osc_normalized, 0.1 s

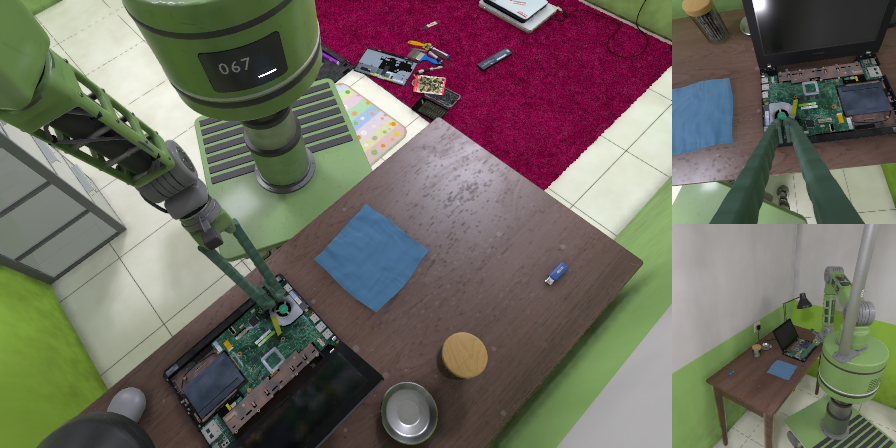R 533 -101 39, 46 21 -86, 42 -91 0, 0. Camera 807 23 803, -44 6 -89, 30 95 -9

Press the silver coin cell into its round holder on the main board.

[-0.002, 0.002, -0.023, 0.000, 0.000, 0.000, 0.99]
